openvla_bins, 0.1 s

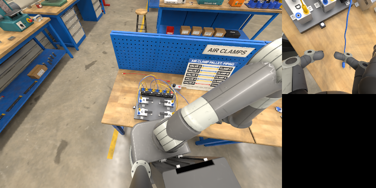R 453 175 799, -28 16 95, 66 -68 31, 26, tips 0 -26 158, 30 124 157, 0 24 160, -30 125 157. Base. Camera 890, 0 -52 -85

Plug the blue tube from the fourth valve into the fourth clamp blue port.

143 128 138 112 142 120 43 128 128 128 128 128 128 128 128 128 128 128 128 128 128 128
